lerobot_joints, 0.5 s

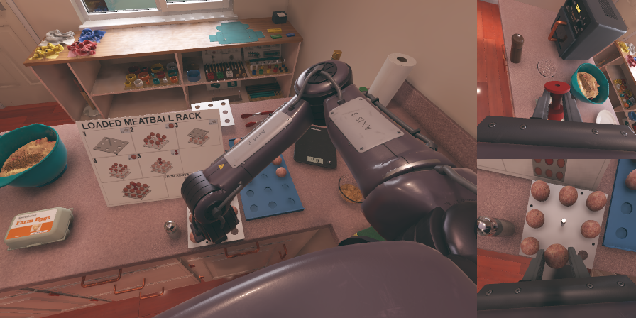R joints 85 19 -115 120 -71 -35 8, 349 -49 80, 30 1 -95, 4 -100 0, 38. L joints 118 96 -102 121 -77 -35 -8, 481 504 347, 61 42 -67, 77 -51 38, 21. Torso joints 903. Base. Head -23 53. Camera 123 -28 692, 55 -24 -80, -40 -92 0
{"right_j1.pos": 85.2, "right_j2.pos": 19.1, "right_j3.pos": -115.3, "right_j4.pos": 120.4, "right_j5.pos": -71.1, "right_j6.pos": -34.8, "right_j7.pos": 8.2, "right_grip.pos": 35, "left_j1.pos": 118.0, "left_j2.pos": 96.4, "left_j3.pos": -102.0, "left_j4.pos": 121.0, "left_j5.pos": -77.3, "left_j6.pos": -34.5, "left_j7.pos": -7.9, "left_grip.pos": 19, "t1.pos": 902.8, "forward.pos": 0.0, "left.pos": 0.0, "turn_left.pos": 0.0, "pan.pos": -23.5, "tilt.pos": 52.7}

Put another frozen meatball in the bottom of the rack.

{"right_j1.pos": 81.0, "right_j2.pos": 18.8, "right_j3.pos": -118.8, "right_j4.pos": 115.9, "right_j5.pos": -65.4, "right_j6.pos": -38.6, "right_j7.pos": 2.9, "right_grip.pos": 31, "left_j1.pos": 118.0, "left_j2.pos": 96.5, "left_j3.pos": -102.0, "left_j4.pos": 121.0, "left_j5.pos": -77.2, "left_j6.pos": -34.5, "left_j7.pos": -7.9, "left_grip.pos": 8, "t1.pos": 902.9, "forward.pos": 0.0, "left.pos": 0.0, "turn_left.pos": 0.0, "pan.pos": -23.4, "tilt.pos": 52.7}
